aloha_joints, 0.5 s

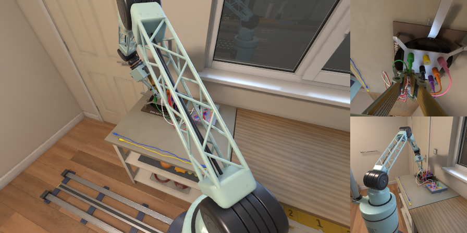R joints 5 56 75 -23 78 150, 825 -198 931, -45 -35 -82, 60 -80 1, 10. Torso joints 128. Base. Camera 49 166 1560, 60 -38 -71, -54 -84 0
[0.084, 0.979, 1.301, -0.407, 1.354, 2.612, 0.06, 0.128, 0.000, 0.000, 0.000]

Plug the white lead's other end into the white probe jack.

[0.082, 0.972, 1.284, -0.402, 1.384, 2.599, 0.12, 0.128, 0.000, 0.000, 0.000]
